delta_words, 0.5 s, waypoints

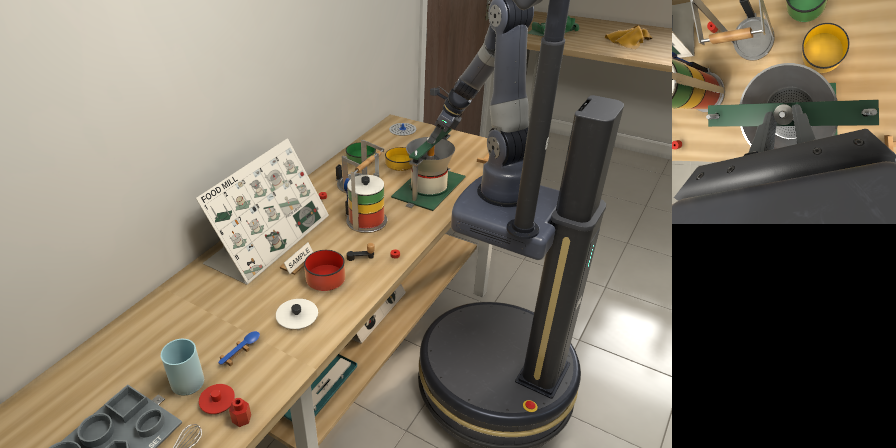R 282 976 1836, -44 88 18, 38 0 93, 26. Base. Camera 1182, -3 59 81, 100 5 0

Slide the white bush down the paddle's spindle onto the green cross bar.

R right 1 up 1 tipaway 0 open 16 B500500500
